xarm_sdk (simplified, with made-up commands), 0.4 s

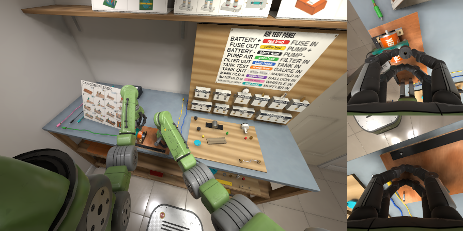R 478 159 32, 0 1 -100, 28 96 0, 0, tips 19 -4 145, 18 5 145, -18 5 145, -18 -4 145. L 528 341 126, 0 0 -100, 94 -34 0, 20, tips 18 18 146, 18 -18 146, -18 -6 142, -18 6 143. Base. Camera 107 18 745, 65 15 -74, 23 -97 0
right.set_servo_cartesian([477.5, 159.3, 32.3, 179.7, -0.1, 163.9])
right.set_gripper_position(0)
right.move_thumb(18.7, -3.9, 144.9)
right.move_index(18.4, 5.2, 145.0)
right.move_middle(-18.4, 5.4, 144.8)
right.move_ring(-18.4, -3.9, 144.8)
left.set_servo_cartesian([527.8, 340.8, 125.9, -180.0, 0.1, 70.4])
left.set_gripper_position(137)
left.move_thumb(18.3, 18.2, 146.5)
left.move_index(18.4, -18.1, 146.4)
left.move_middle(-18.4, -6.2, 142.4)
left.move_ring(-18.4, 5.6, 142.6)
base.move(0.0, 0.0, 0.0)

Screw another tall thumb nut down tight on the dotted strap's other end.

right.set_servo_cartesian([476.6, 157.5, 20.5, 180.1, 0.1, 163.8])
right.move_thumb(18.6, 22.2, 128.7)
right.move_index(18.4, -30.3, 119.4)
right.move_middle(-18.4, -28.9, 120.3)
right.move_ring(-18.4, 30.4, 119.4)
left.set_servo_cartesian([529.9, 341.2, 124.7, -179.9, 0.1, 73.9])
left.set_gripper_position(144)
left.move_thumb(18.3, 19.5, 146.7)
left.move_index(18.4, -19.2, 146.4)
left.move_middle(-18.4, -7.3, 142.4)
left.move_ring(-18.4, 6.6, 142.6)
base.move(0.0, -0.1, 0.0)
